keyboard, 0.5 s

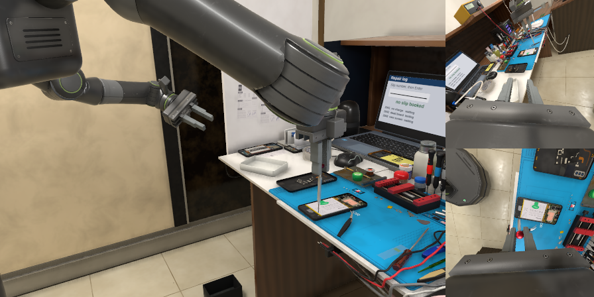R 194 301 738, 0 100 0, 79 0 61, 15. L -69 259 1047, 79 37 -49, -61 53 -59, 30. Camera 428, -2 31 95, 100 7 0

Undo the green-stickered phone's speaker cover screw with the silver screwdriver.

R> f3 s2 e38 x15
